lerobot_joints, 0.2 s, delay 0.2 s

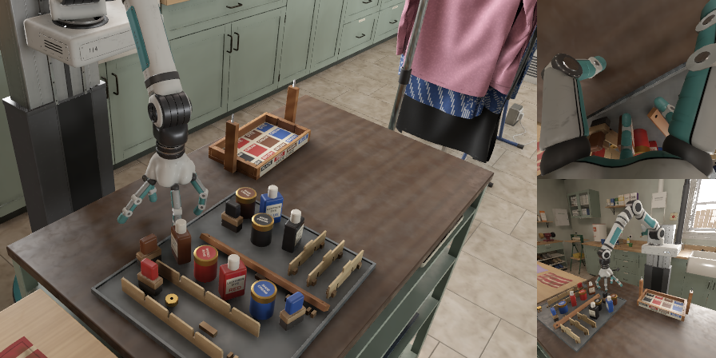R joints 22 50 94 0 37 -21, 589 -209 933, -1 0 -100, 100 -1 -1, 99, tips 0 -58 146, 113 -36 129, 34 46 147, -34 47 147, -112 -36 130. Torso joints 822. Base. Camera 1253 -893 1683, -43 70 -57, 82 57 9
{"j1.pos": 21.5, "j2.pos": 49.8, "j3.pos": 93.5, "j4.pos": -0.2, "j5.pos": 36.8, "j6.pos": -20.6, "grip.pos": 63, "thumb_x.pos": 0.0, "thumb_y.pos": -57.8, "thumb_z.pos": 146.3, "index_x.pos": 112.5, "index_y.pos": -36.4, "index_z.pos": 129.1, "middle_x.pos": 33.8, "middle_y.pos": 46.4, "middle_z.pos": 146.7, "ring_x.pos": -33.6, "ring_y.pos": 46.6, "ring_z.pos": 146.6, "little_x.pos": -112.0, "little_y.pos": -36.2, "little_z.pos": 129.7, "t1.pos": 821.9, "forward.pos": 0.0, "left.pos": 0.0, "turn_left.pos": 0.0}

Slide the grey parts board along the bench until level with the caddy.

{"j1.pos": 21.6, "j2.pos": 51.2, "j3.pos": 93.0, "j4.pos": -0.2, "j5.pos": 35.6, "j6.pos": -20.0, "grip.pos": 63, "thumb_x.pos": 0.0, "thumb_y.pos": -58.0, "thumb_z.pos": 146.3, "index_x.pos": 111.9, "index_y.pos": -36.5, "index_z.pos": 129.6, "middle_x.pos": 34.0, "middle_y.pos": 46.2, "middle_z.pos": 146.7, "ring_x.pos": -33.7, "ring_y.pos": 46.9, "ring_z.pos": 146.6, "little_x.pos": -111.7, "little_y.pos": -36.0, "little_z.pos": 130.0, "t1.pos": 821.9, "forward.pos": 0.0, "left.pos": 0.0, "turn_left.pos": 0.0}
